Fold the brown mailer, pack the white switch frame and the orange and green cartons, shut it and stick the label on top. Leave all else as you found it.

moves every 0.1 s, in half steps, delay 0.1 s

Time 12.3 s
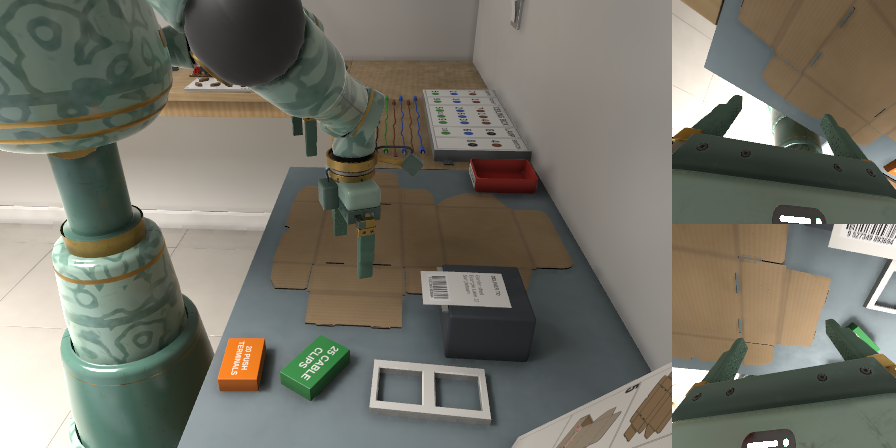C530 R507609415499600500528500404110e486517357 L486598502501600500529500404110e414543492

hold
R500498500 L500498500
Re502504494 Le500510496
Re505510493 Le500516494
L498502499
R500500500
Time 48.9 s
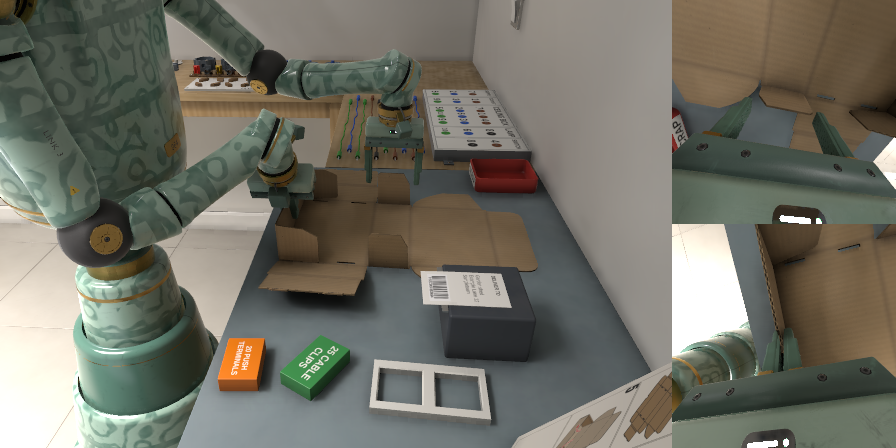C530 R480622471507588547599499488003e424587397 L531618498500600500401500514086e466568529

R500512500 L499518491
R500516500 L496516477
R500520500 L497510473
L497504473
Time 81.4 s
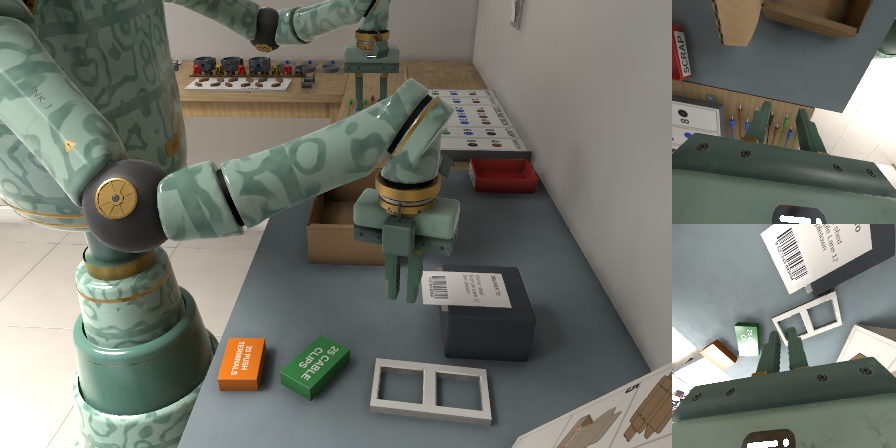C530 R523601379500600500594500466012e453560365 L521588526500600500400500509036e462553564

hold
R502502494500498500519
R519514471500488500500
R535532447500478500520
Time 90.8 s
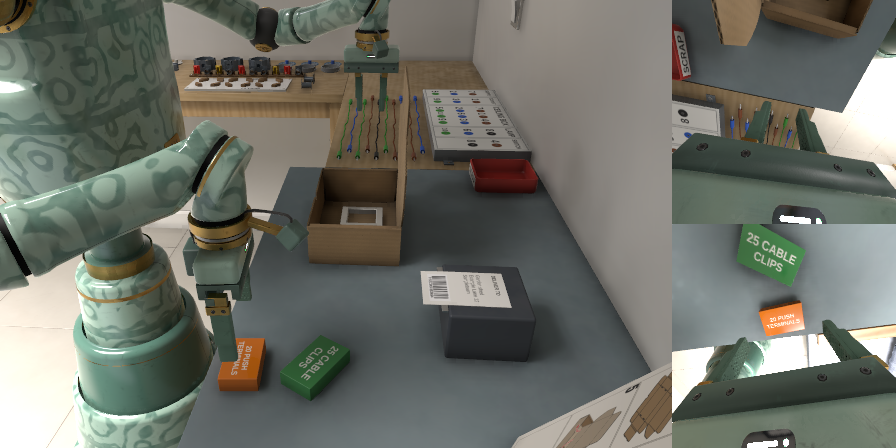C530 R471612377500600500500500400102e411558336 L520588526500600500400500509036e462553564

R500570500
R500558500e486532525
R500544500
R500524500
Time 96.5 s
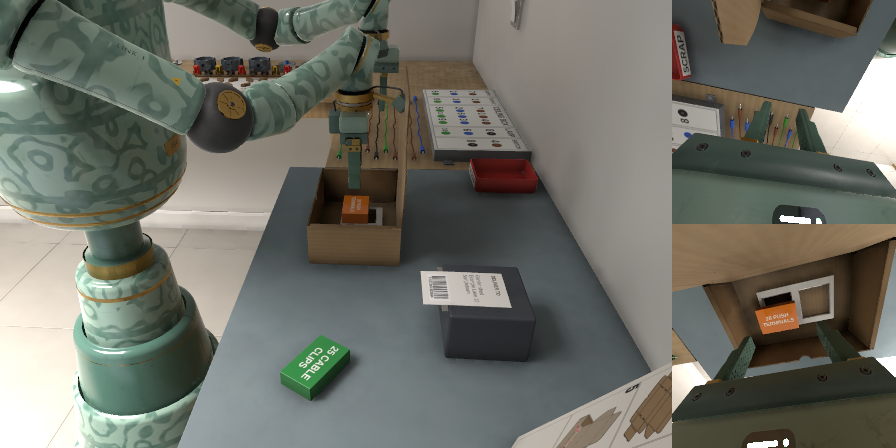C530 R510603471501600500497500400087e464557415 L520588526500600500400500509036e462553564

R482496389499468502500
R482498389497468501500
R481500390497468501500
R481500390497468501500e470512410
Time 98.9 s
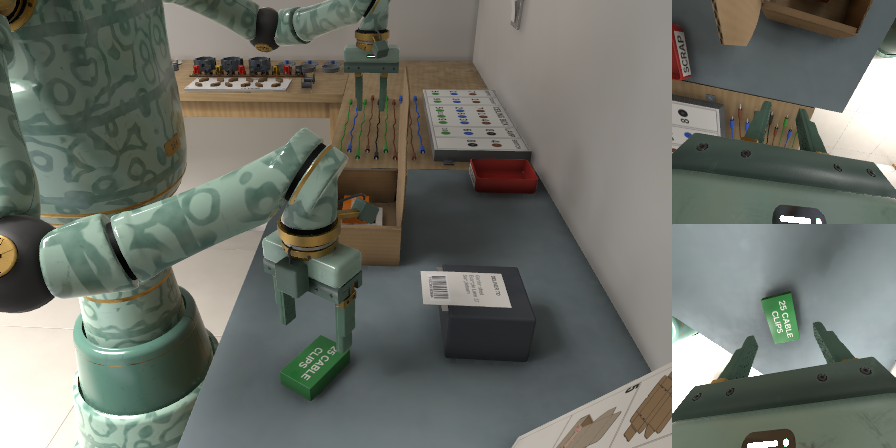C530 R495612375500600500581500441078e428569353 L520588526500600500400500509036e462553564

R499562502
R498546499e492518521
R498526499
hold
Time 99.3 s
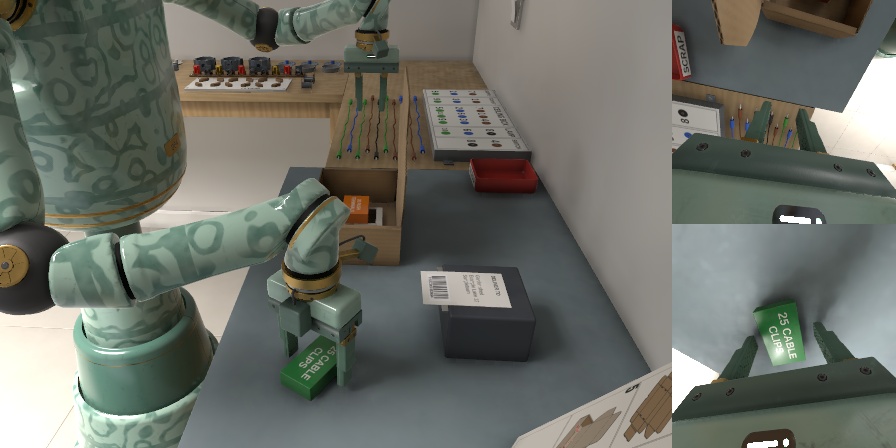C530 R495627376500600500581500441078e425574358 L520588526500600500400500509036e462553564

hold
R500498500500500500468
hold
hold
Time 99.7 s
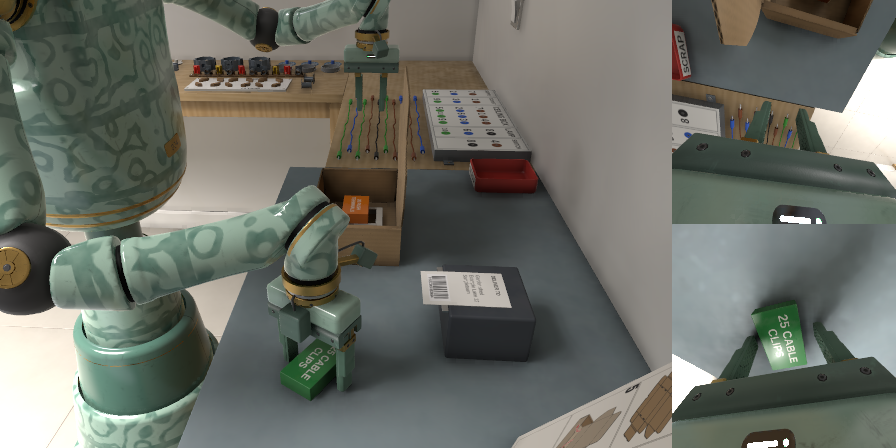C530 R495629376500600500581500441067e425574358 L520588526500600500400500509036e462553564

hold
R500492500
R500462500500500500496
R498428499
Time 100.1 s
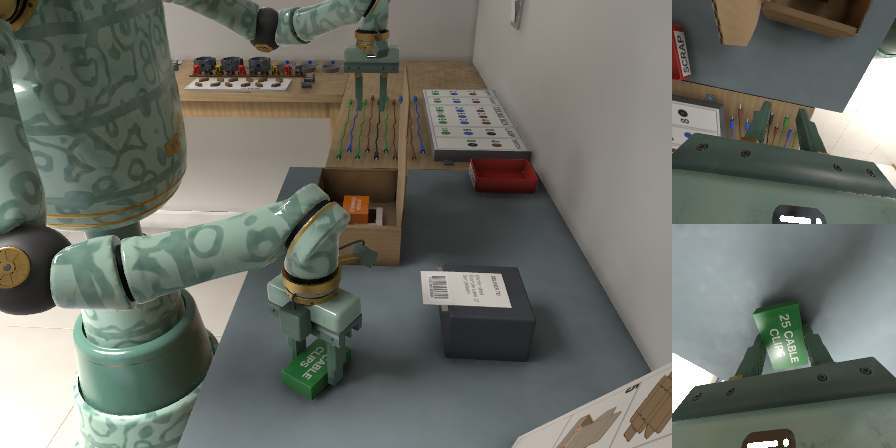C530 R495628376500600500581500441049e425574358 L520588526500600500400500509036e462553564

R497408501
R498402506
R504414529500494500500
R509436555500488500500
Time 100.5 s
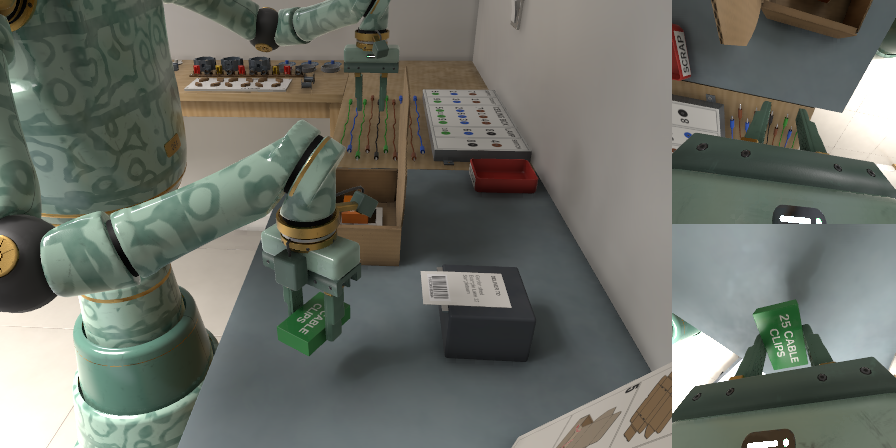C530 R495610376500600500581500441049e428569352 L520588526500600500400500509036e462553564

R515466580499484502500e550492525
R517490596501482503500e551508547
R518500601502480501500e551504547
R518502601501480498500e552496543
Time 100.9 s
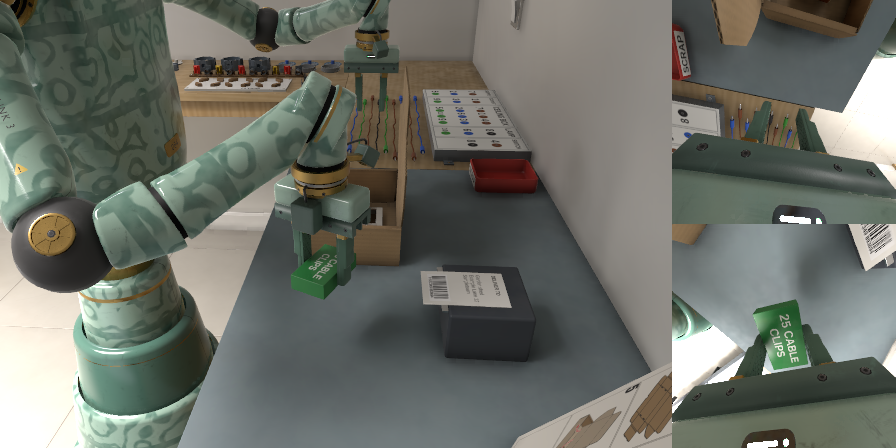C530 R499602395499600500588501452049e438566356 L520588526500600500400500509036e462553564

R518500601501480498500e548498554
R516500600500480500500e544504566
R518500601500480500500e541506573
R518502601502480501500e537506578
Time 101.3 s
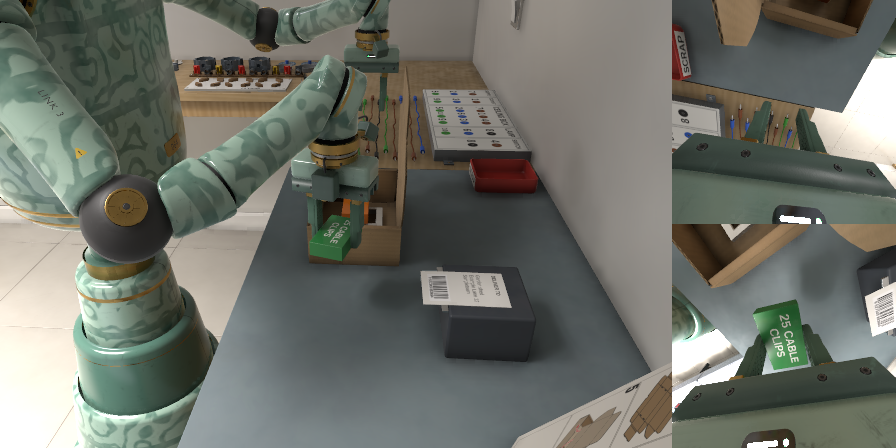C530 R502603417500600499594500466049e449566368 L520588526500600500400500509036e462553564

R518502601503480499500e532502580
R517502598501480498500e527498583
R517500598501482498500e524496584
R515502596501482498500
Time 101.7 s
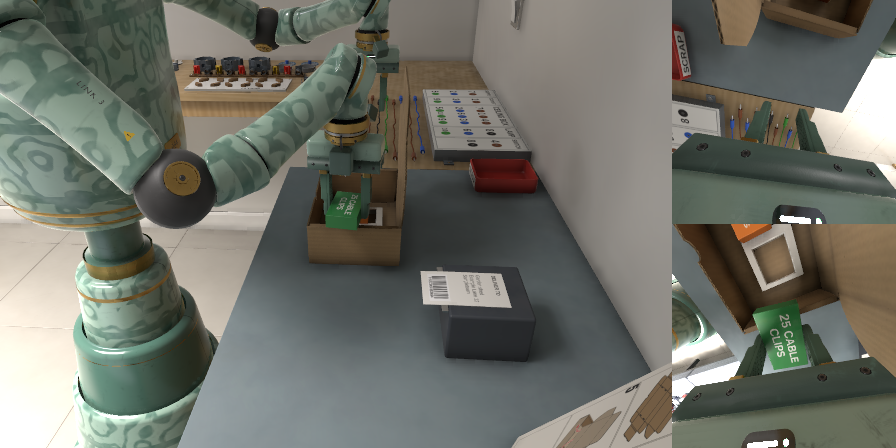C530 R506603438499600500598501480049e457566386 L520588526500600500400500509036e462553564

R515500585501484498500
R511500566501486498500
R505500538
hold
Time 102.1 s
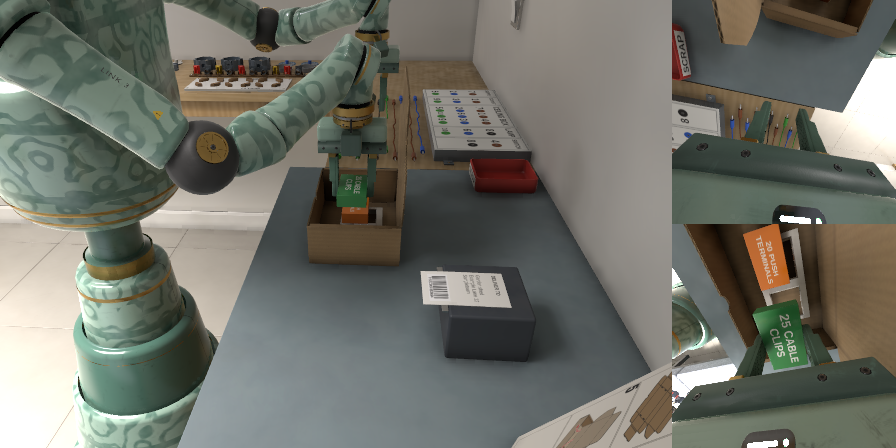C530 R509604455500600499600500492049e461563402 L521588526500600500400500509036e462553564

R500498500
hold
R500506500
R500534500
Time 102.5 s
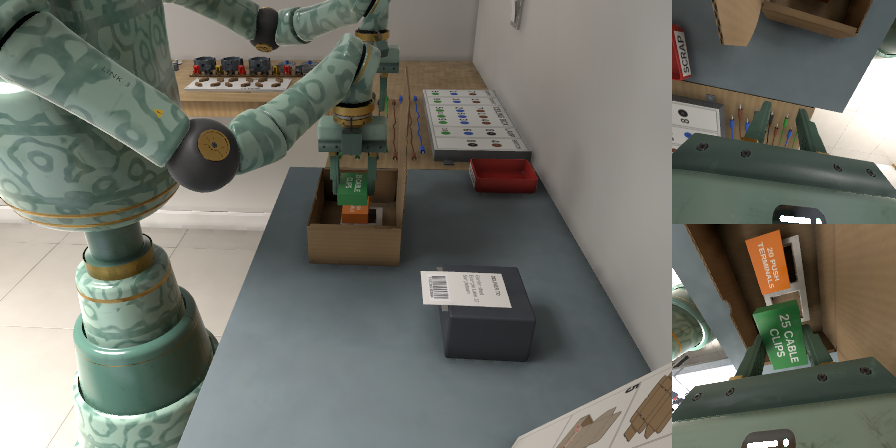C530 R509604456500600500600500492049e461563403 L521588526500600500400500509036e462553564

R499566502
R499576502500498500500
R500572500
R500558500
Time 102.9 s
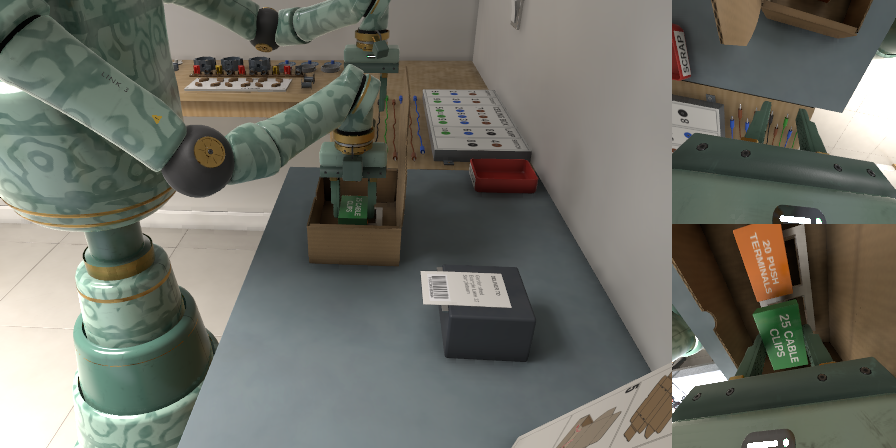C530 R509617456499600500600500492049e459565405 L520588526500600500400500509036e462553564

R498542499501500498514
R498524499
hold
hold
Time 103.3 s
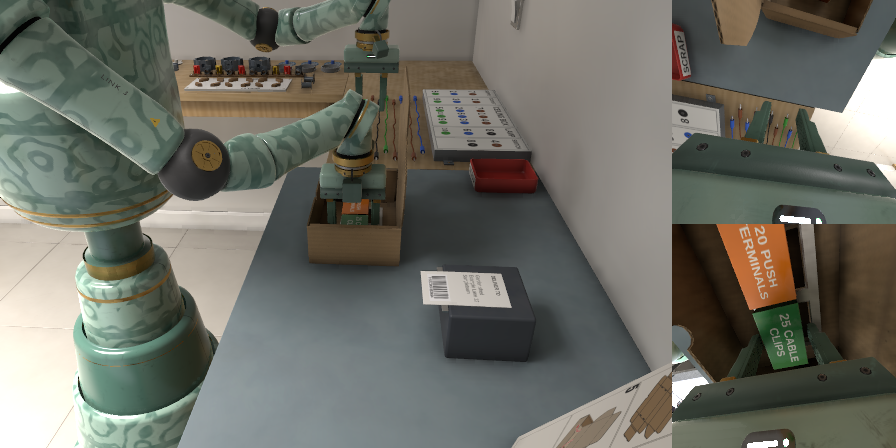C530 R509625456500600500600500492063e457567405 L520588526500600500400500509036e462553564

R500492500
R500464500
R498430499
R498412499
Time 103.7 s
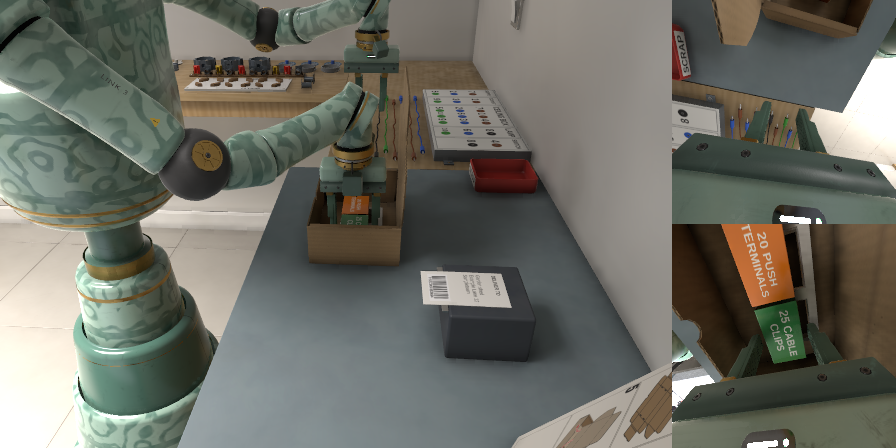C530 R509620456500600500600500492063e457567405 L521588526500600500400500509036e462553564

R498406493499500502496
R499406480502500501500
R498412465506500500492
R498420448511500500500e524464424
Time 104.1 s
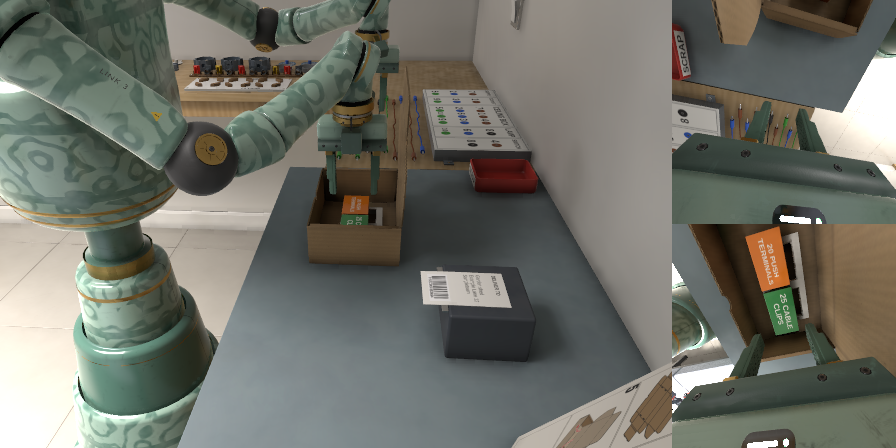C530 R509600453501600502600499492051e461563402 L521588526500600500400500509036e462553564

R496428437511500500493e523456404 L500494496
R494432430511500500500 L503476475494500500500
R496434430513500500491 L504456455487500501500
R507434430515500501500 L507444443482500502500
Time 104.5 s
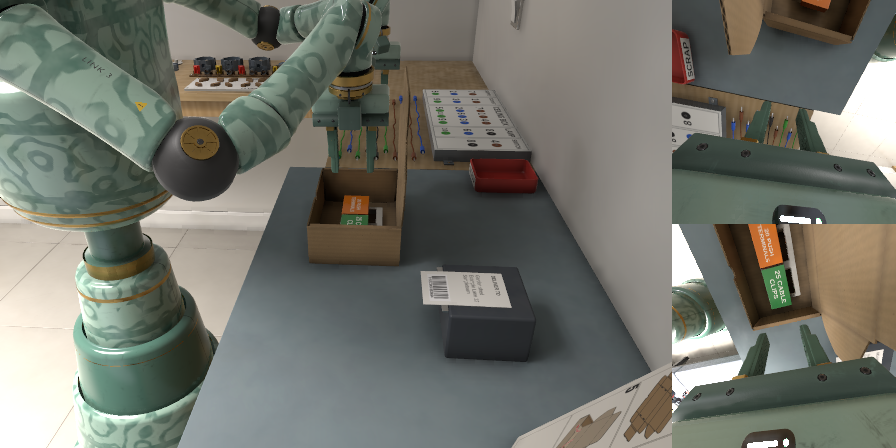C530 R509585440502599510600499492035e464556384 L521585522500600497400501509036e463552564

R521440433515500501500 L512440438482498502497
R546454445511500500500e506478479 L528448442482498502500
R567472457506500500500e515484510 L544460450482500502500
R573490476e520486531 L552480468489500500500
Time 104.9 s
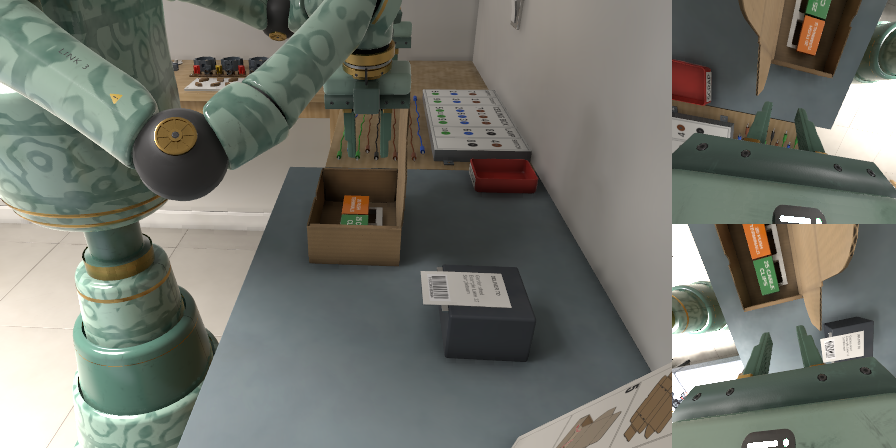C530 R516573427502598519600499492035e465550373 L526573510499599483400500508033e470546559

R564500488503500499500e519490539 L551494483494500500500
R537502497 L531500492
hold
R500500500
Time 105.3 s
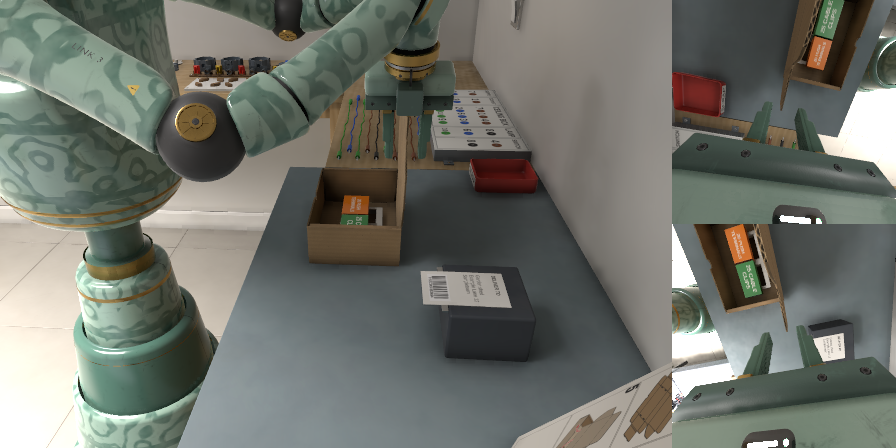C530 R527573425502598521600500493035e468548379 L534572506498598479400500508033e476545551

hold
R500504500500500500497 L500504500
R504526506499500502500 L502526494502498501500
R506548513499498504500 L502550490501498503495e492534476
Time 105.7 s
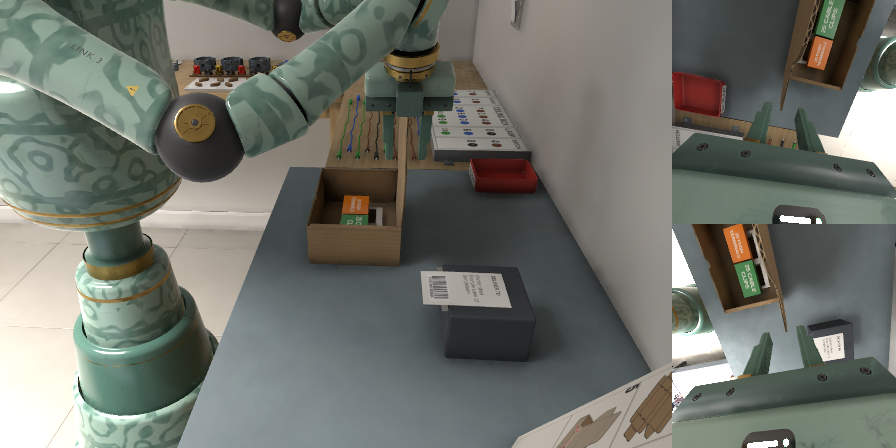C530 R527574425502598521600500493035e468548379 L534573506499598479400500508033e476545550

R506556513 L500556487e489540472
R502548511500500500466 L498550489500500500469
R498528506 L496528494500500500500
hold
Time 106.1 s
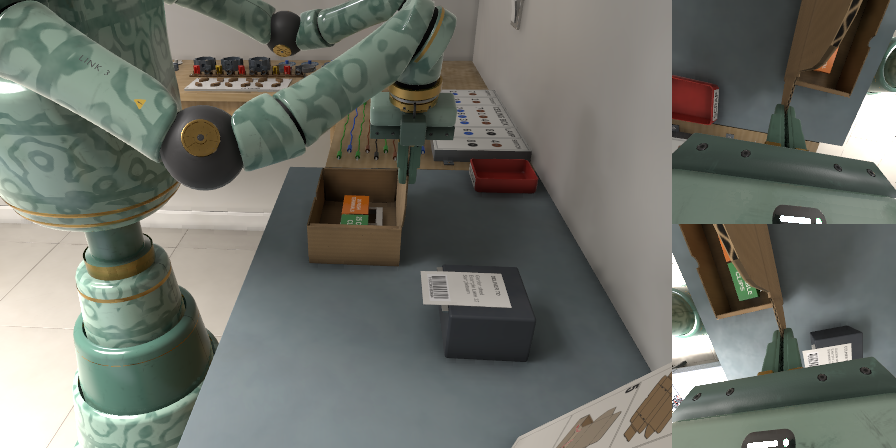C530 R528584427500598521600501493002e467553385 L535583504498598479400499507002e474552546

hold
R502508501500504500500 L501510498499494502500
R492508504500524500500 L491510496500472500500
R481508506500544500500 L478510496500450500500
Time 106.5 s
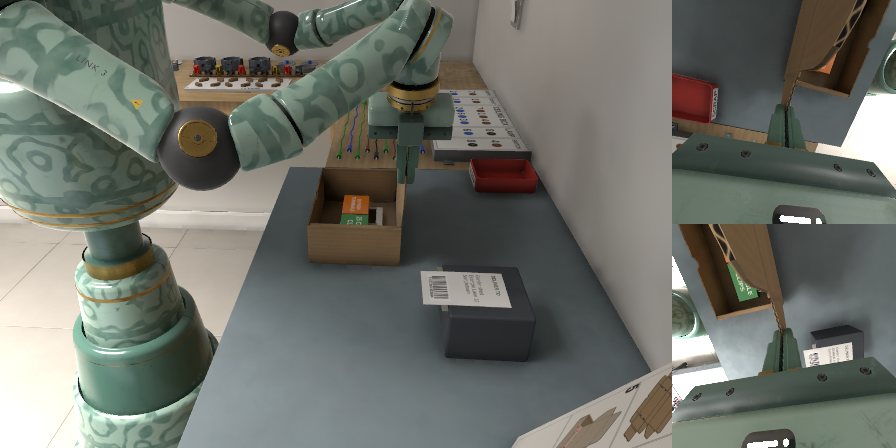C530 R528584427501598521599501490002e467553385 L534583504499598479400499503002e474552546

R476508508501554498500e477528483 L471510493500438500500
R477508511501558498500e477526487 L471510491500436500500
R478508513501558498500e480520490 L473510488500436500500
R479508516501558498500e484516492 L473510486500436500500e480514514
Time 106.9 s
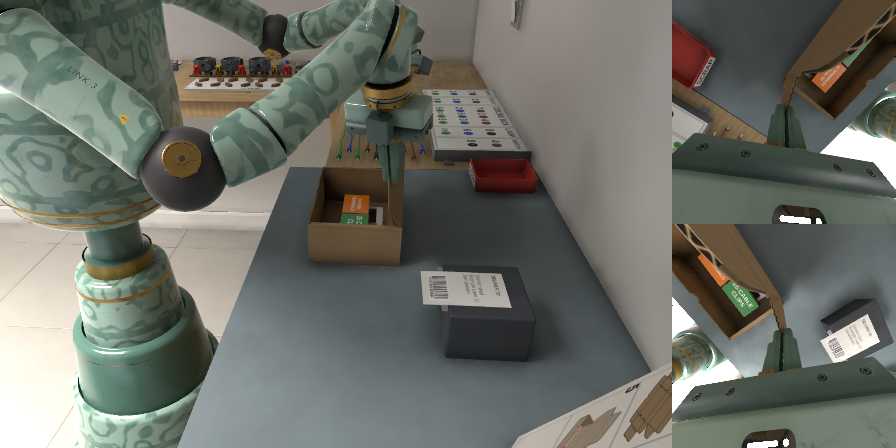C530 R523584429511598518588499452002e462558381 L529583503510598481409502459002e469555552

R478508518503558499500e488514498 L473510481498436499500e486512508
R480508518503558499500e491514501 L474510479498436499500e489508507
R484508520503558499500e493510506 L476510478498436499500e494508500
R485508522503558499500e496508511 L477512476497438497500
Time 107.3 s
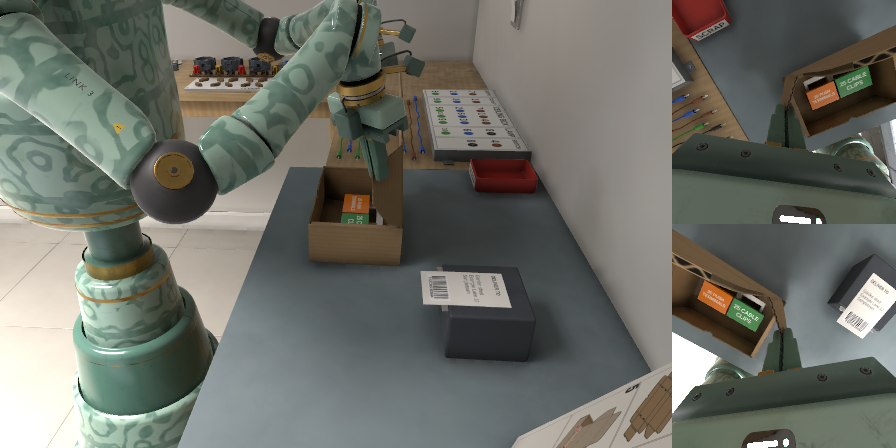C530 R518585431519597513564498423002e460561379 L524583500520597486434503425002e465557555

R485508522503558497500e499508515 L479512475495438496500
R487508523503558497500e502506518 L482512474495438496500
R489508524503556497500e502504522 L486512474493438495500
R492508522504556495500e503504527 L488512474493442495500
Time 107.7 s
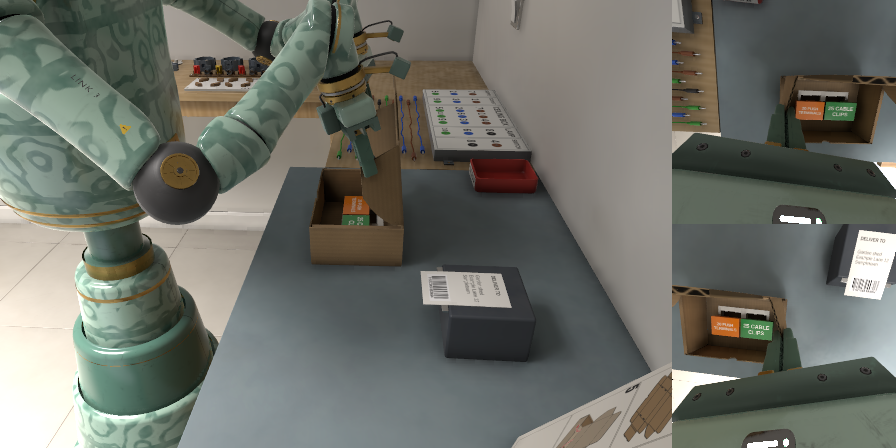C530 R515585436527596505526498403002e459562382 L520584495529595495476502403002e466559553

R493508523506558496500 L494512483495464496500
R493510523507554494500 L494512493497488497500
R484518515503534480500 L484518498497498486500
R472526507500512466500 L471528502498500471500
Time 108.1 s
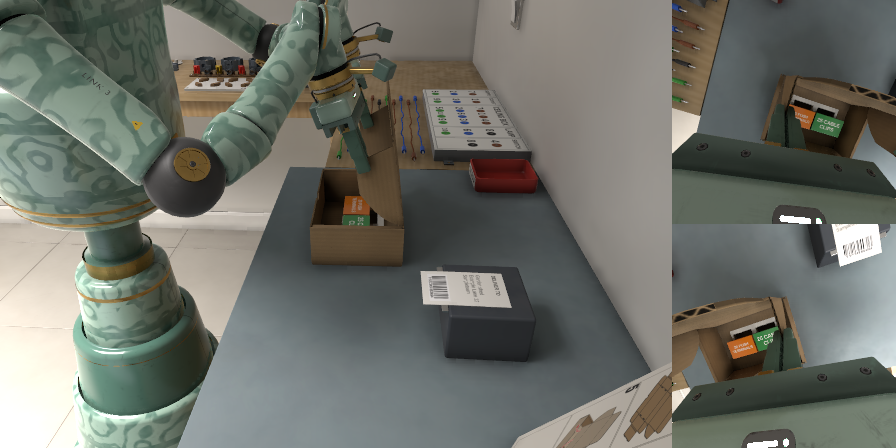C530 R513586441533594496484501401002e460563388 L518585492535594500504498400002e466560551

R464532504498502461500 L465534502497500463500
R465534502496500460500 L467536503496500460500
R470534501494498459500 L471538504497502458500
R474532501494496459500 L473536505498504459500
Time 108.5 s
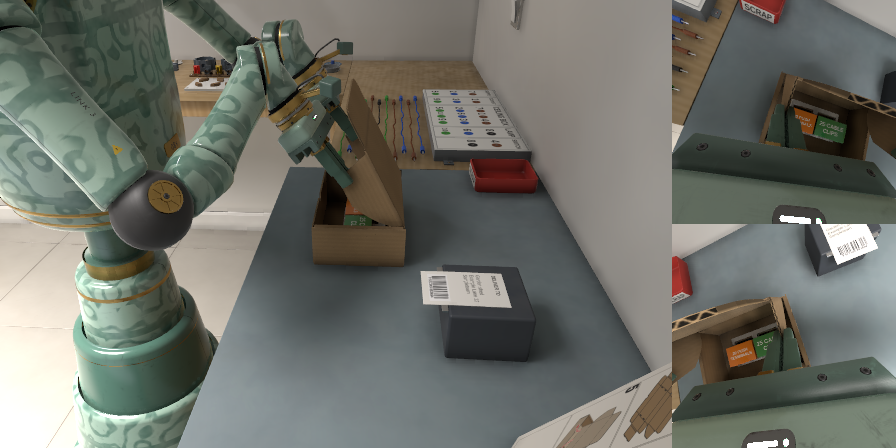C530 R507592442559581493480505402002e450571382 L512591492559580498503495400002e453567557

R478530500493494463500e483502472 L476534506501506464500
R483526500492494469516e491498479 L481530506502506471500
R490516498494496483500 L489518502502504484500
R492502499496496494500 L494508500500502494500
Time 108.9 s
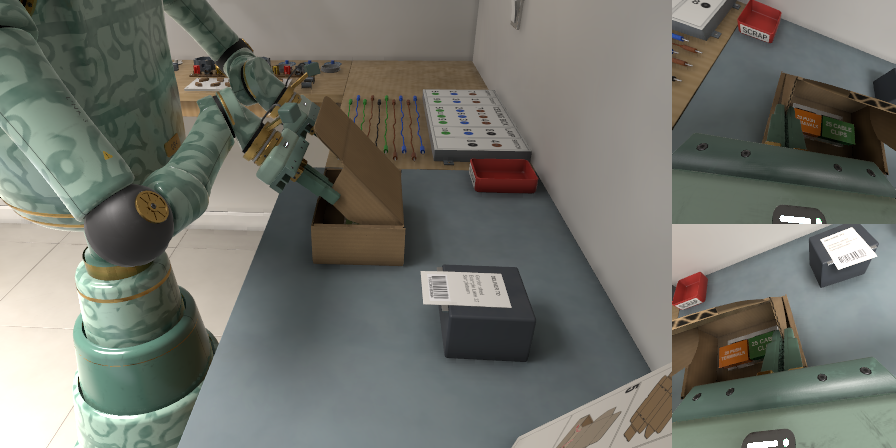C530 R502599442579561492486505401004e446572375 L507598493579561495498495400002e442569565

R471480498
R450462496503498503505
R456468481524498515500e478498457
R475482465544496530506e486464412
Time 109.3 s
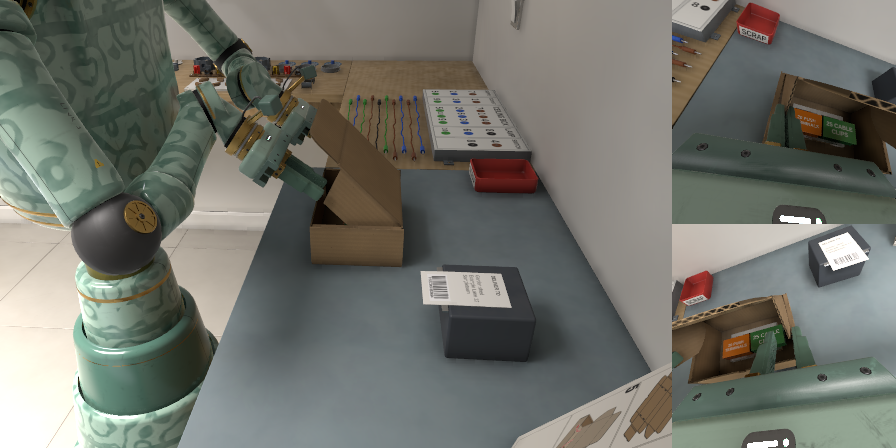C530 R495595441579561496489507401023e442574374 L507598493581558495497496400002e441569565

R487488455552492537500
R491486456556492538500
R492486471556492538500
R495484485557492536503
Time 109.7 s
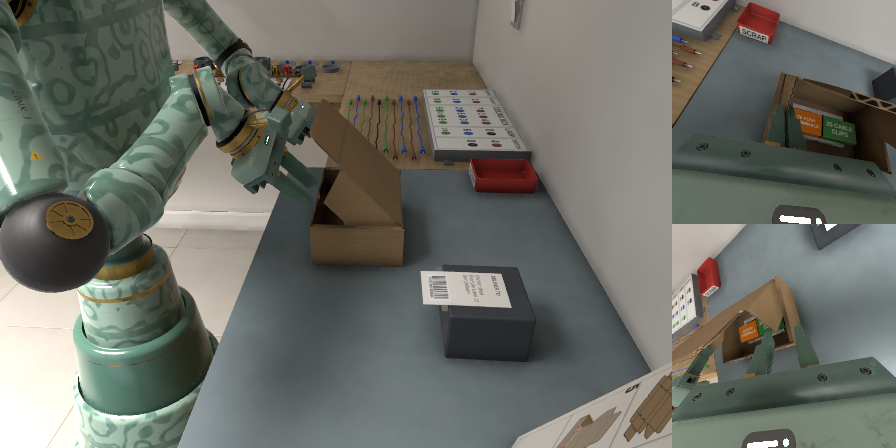C530 R492592433560576526486541410029e438563353 L507598493581558495497495400002e441569565

R498482495557492536500
R501480498558492539500
R502478501558492539500
R504476501559492537500
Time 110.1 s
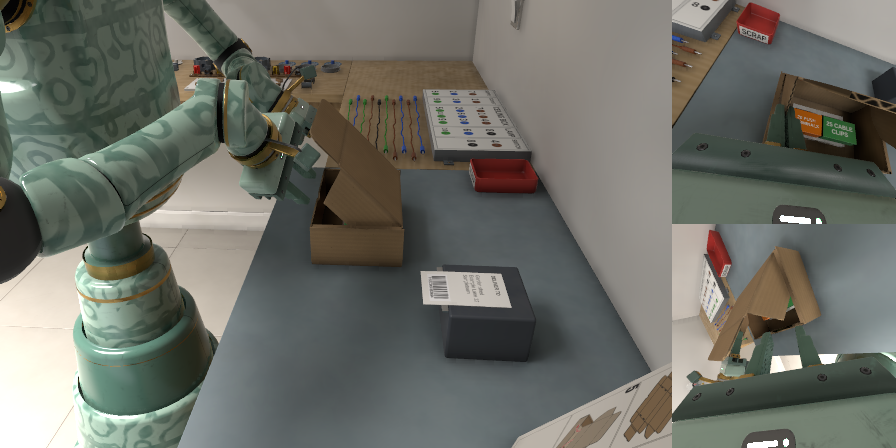C530 R491589432536572560475569432032e432552339 L507598493581558495497496400002e441569565

R506474502557492536500
R507474503557494536500
R508474507557494536500
R508474514557492536500
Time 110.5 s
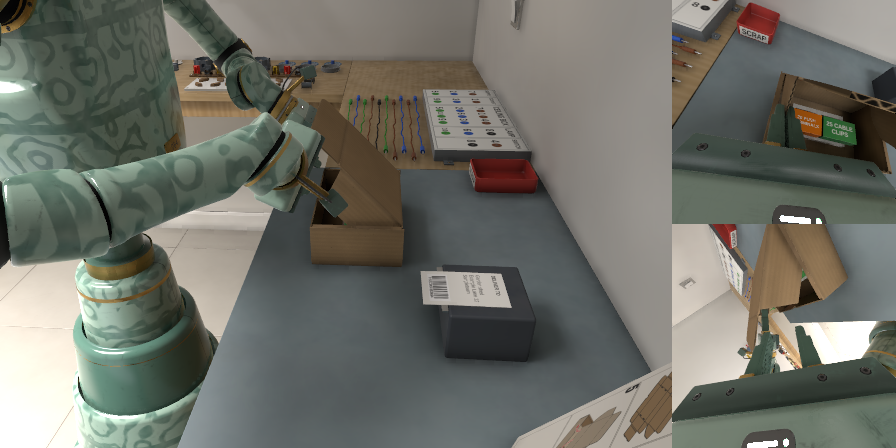C530 R492584432515548587456582463032e430549336 L507598493581558495497496400002e441569565

R508472518557492536500
R511470521557492536500e506566553
R513472522557492536500e501578571
R514476520553494535500e499574577
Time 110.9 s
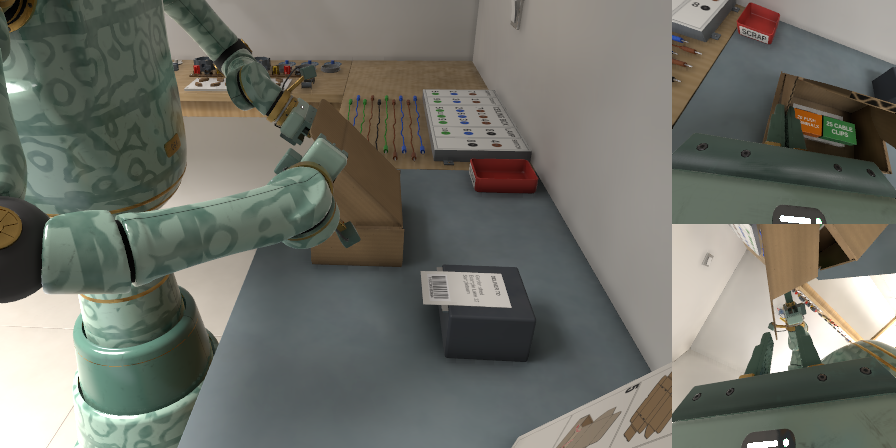C530 R495578436501510600435576494032e431560345 L507598493581558495497496400002e441569565

R508486512533496521500e497544552
R502494505512498507500e499516519
R499498502
hold
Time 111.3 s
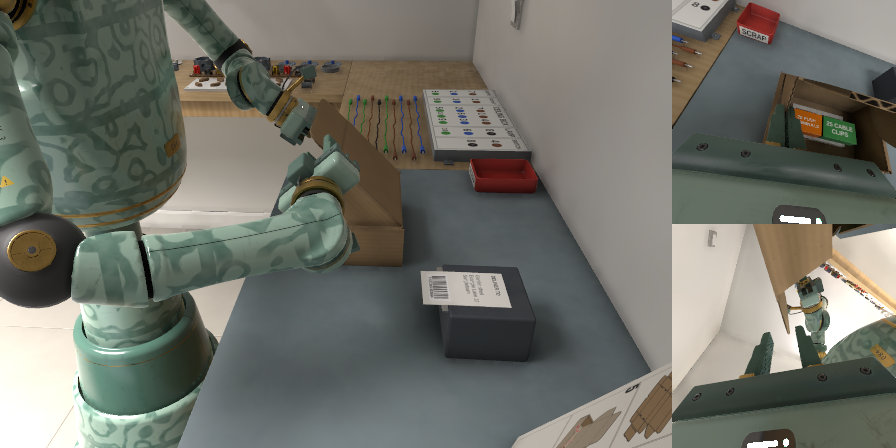C530 R496576438499489599425566506032e431570355 L507598493581558495497496400002e441569565

R499500504
R501500520e501510515
R501500537500500500496e503520533
R501500543e502524539
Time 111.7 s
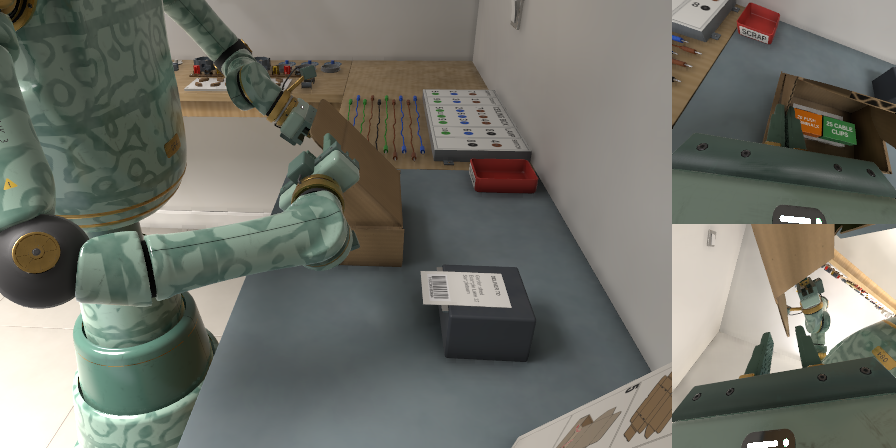C530 R496576440499489599425566506032e431571357 L507598493581558495497496400002e441569565

R500500539498500499472e501522537
R500500522
hold
R500500504
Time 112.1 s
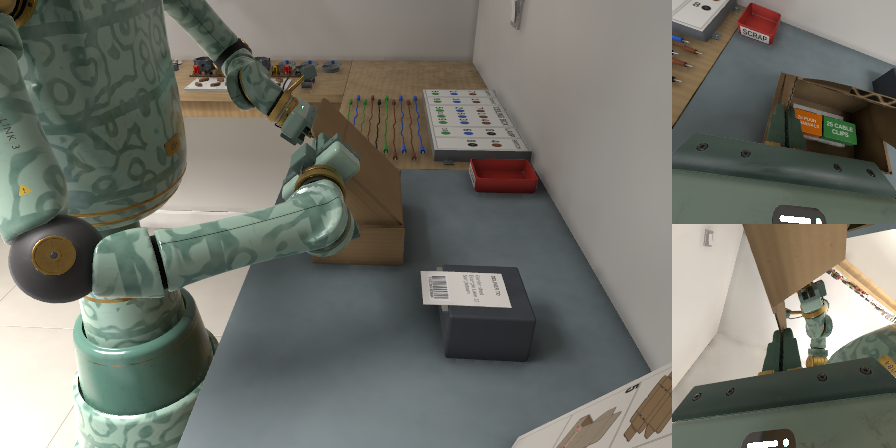C530 R496576447499490599426567506002e431575363 L507598494581558495497495400002e441569565

L499500497499502502516
hold
hold
hold
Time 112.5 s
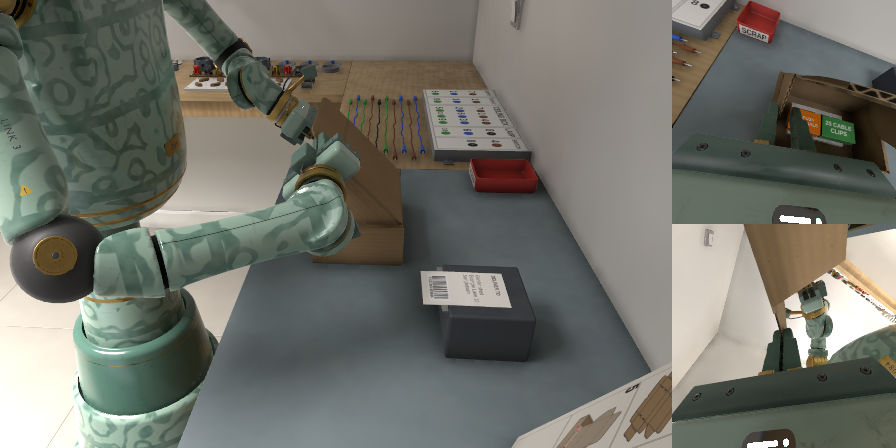C530 R497576447499490599426567506002e431575364 L507599493581559494497495400018e441568565

L496496500
L471478502
L452462510
R497500501500500500500 L474466548e484464548
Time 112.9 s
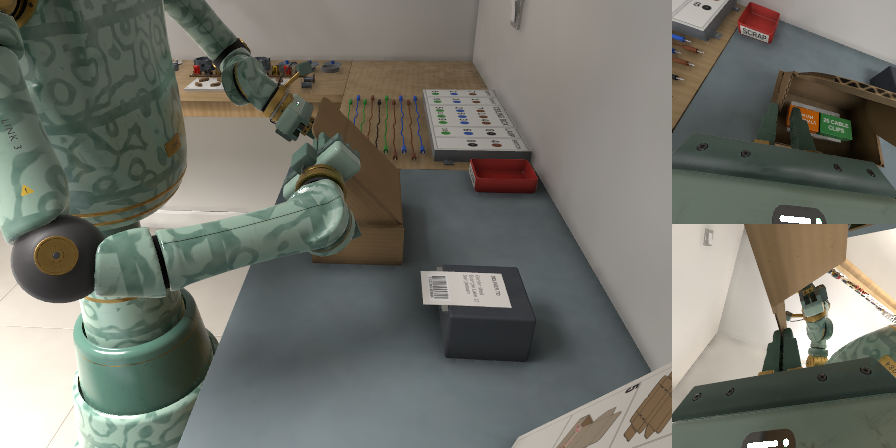C530 R497575447498489599426567506002e431575364 L503596494581559494496495400018e440569566

R497502501500500496500 L510480583502502501497e494424579
R493508502498500478500 L538492576512516507500e508408576
R489514502496498460500 L550496549523532513496e523414552
R487520501496498449500 L557498519530544518500e537434527
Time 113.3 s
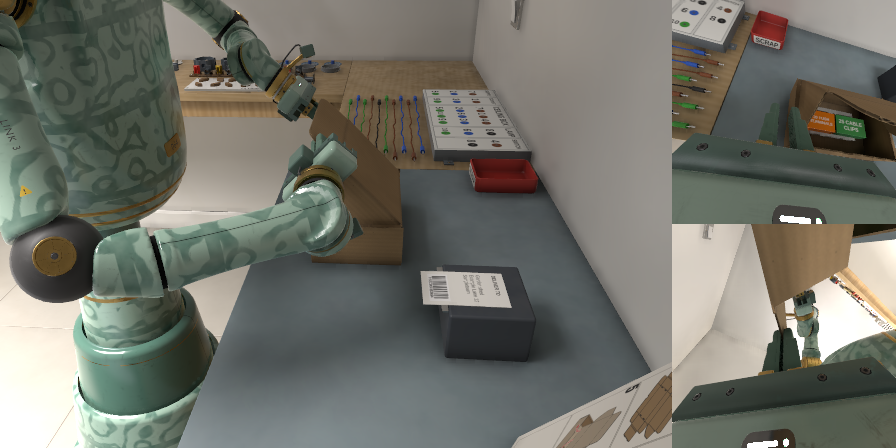C530 R495577447498491600434575505002e431576364 L506592507578562491488501401011e438556579

R487522500494500447500 L559502503533552519500e546448509
R487522500495500445500 L560502495535556522500
R489522500495500445500 L559500492535556522489
R491524501494500442500 L554502488535556522500
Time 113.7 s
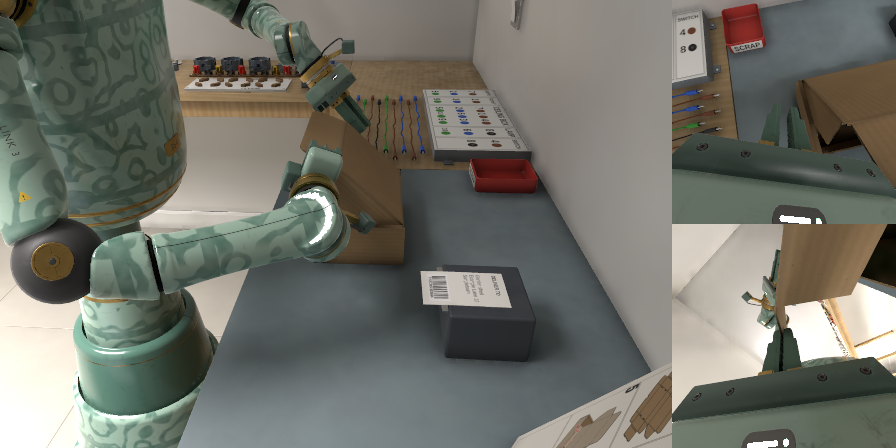C530 R493581448495495600463593503002e428578367 L517592508565574482455518412011e448544582

R494526500494500442500 L548504486535556522500
R496526500494500442500 L541506481535558520500
R497526501495500445500 L537508471535556520500
R498526499493500444500 L541514443530546518500
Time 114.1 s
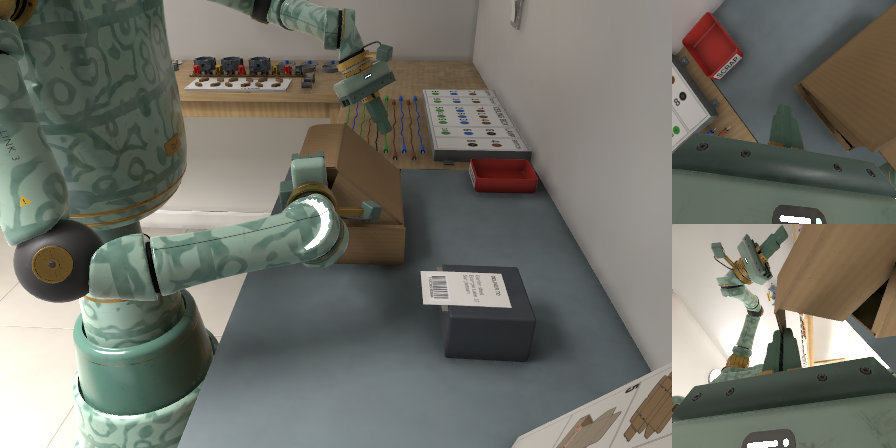C530 R491586448493500600504600500002e426580371 L528593505544588480421527445000e461540574

R501526498494502442500 L544518412523536513500
R503528499494502442500 L532524392520528510500
R504526500494500442500 L516526384518526509500
R507524498494500442500 L509526379516526508500
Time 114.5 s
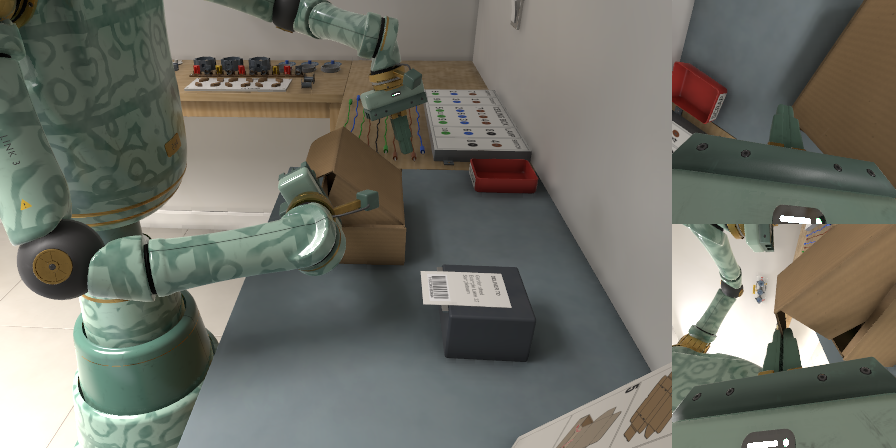C530 R492593448495507600549587497002e424583375 L537598485527596488405524478000e477541553

R508522501495500445500e494512528 L509528379516524508500
R504514500496500464500e494508521 L510528382516524508500
L508530388514524508500
L497542405511518504500
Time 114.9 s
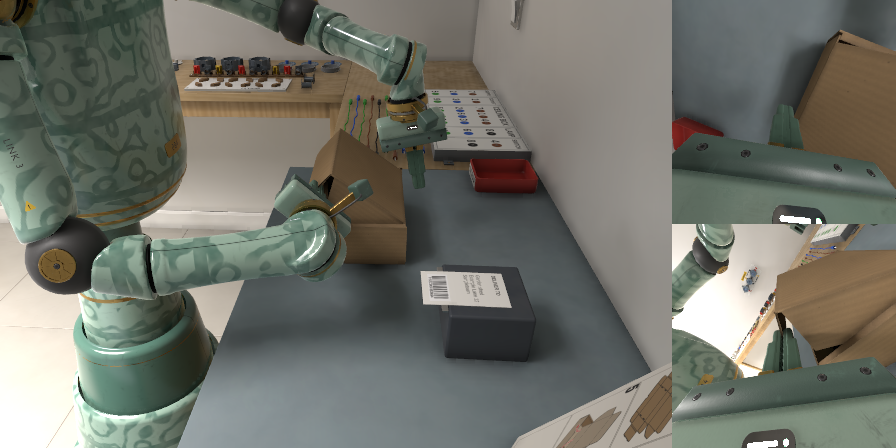C530 R493596448498510599574567495002e423585380 L540604460518598495402518499000e485542523

L489554427507512503500
L485556456
L484552475
L489532489
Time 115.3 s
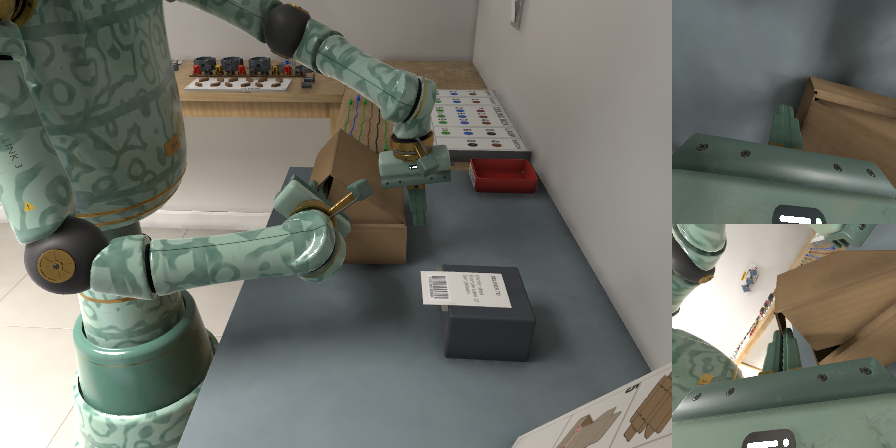C530 R493596447498510599574567495002e423585380 L538615446515599499401515508000e481543498

hold
L497502501501500498500
L499502502
hold
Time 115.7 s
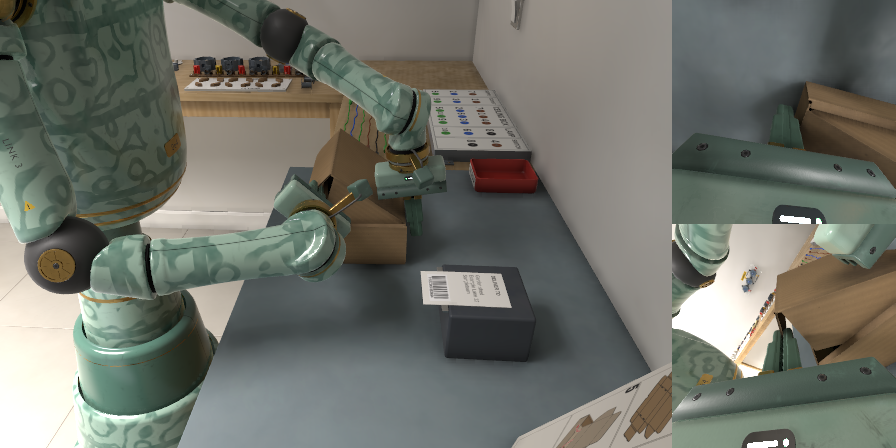C530 R493596447498510599574567495002e423585380 L537618446516599499402516508000e480545496

hold
R500500500498500499510
R500500500498500499507
hold
